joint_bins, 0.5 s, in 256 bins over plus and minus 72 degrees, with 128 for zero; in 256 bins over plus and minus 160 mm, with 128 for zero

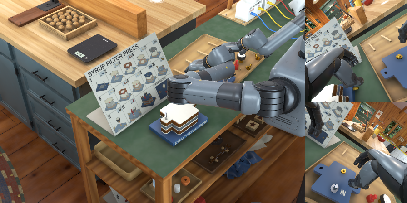R joints 36 102 -73 135 6 -38 104, 506 -293 102, 17 11 -98, 98 -8 16, 49, tips 17 14 124, 26 79 125, 6 79 125, -13 40 66. L joints 79 34 -90 115 35 -79 110, 526 -105 121, 4 -8 -100, -100 -1 -4, 48, tips 17 -15 123, 26 -79 124, 6 -79 124, -13 -40 67. Torso joints 707. Base. Camera -220 1238 1294, 46 -61 -65, -81 -58 -3

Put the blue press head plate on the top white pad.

135 134 123 123 165 141 99 129 128 128 128 128 128 128 128 128 128 128 128 128 127 108 126 111 128 136 128 127 128 128 128 128 128 128 128 128 128 128 128 128 128 128 128 128
